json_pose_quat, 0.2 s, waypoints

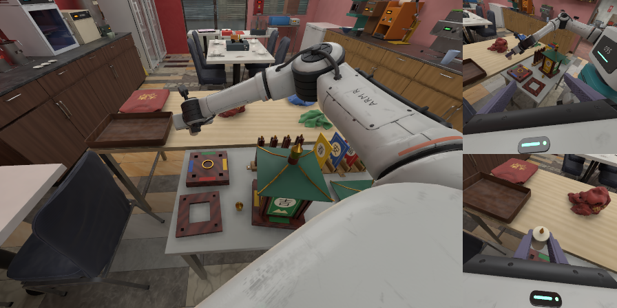R 716 -205 205, 73 -16 -66, -21 -98 0, 36. L 415 236 436, 5 -90 -44, -94 -20 29, 128. Base. Head -32 45. Camera 139 -43 608, 60 -37 -71, -53 -85 0
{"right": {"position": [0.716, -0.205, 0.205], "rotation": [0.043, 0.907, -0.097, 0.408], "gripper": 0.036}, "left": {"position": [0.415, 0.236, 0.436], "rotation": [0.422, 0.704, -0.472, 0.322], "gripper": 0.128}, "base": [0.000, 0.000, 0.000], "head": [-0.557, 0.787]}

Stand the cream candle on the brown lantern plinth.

{"right": {"position": [0.677, -0.211, 0.170], "rotation": [0.067, 0.899, -0.152, 0.404], "gripper": 0.026}, "head": [-0.554, 0.787]}
